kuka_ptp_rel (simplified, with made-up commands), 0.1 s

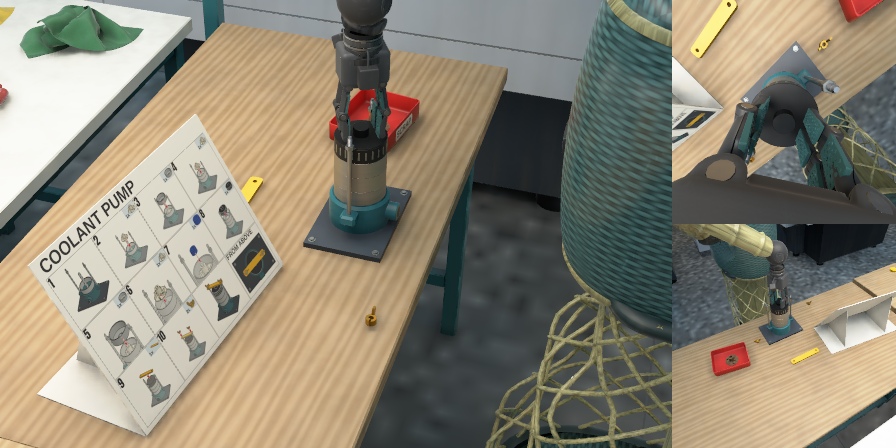R joints 132 29 48 129 -69 -56 -41, 544 -63 206, 0 0 -100, -86 -50 0, 47. Torso joints 657. Camera 122 1357 1131, 25 -75 -61, -95 -31 0

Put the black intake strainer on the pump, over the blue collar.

PTP_REL {A1 0.68, A2 0.30, A3 0.74, A4 -0.66, A5 1.47, A6 -1.15, A7 -1.09}
